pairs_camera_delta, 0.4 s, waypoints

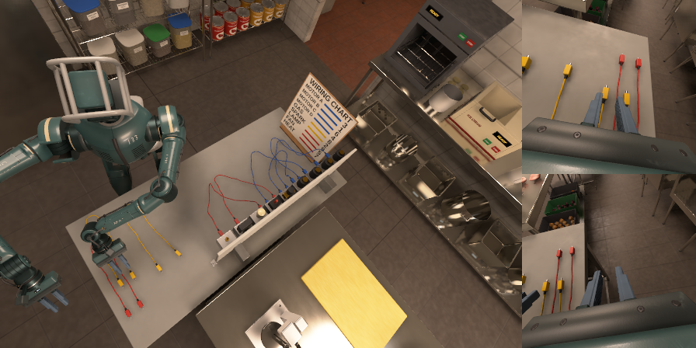R -727 473 916, 34 83 45, -76 52 -39, 24. L -570 391 1049, 32 83 46, -77 51 -38, 24. Base. Camera 1267, 19 -39 -90

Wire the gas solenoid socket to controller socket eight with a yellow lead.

R: position x=+0 y=+0 z=+0 | L: position x=+14 y=+33 z=+32 rotation rx=-0.4 ry=-0.2 rz=-0.8 | base forward=+0 left=+0 turn_left=+0.0
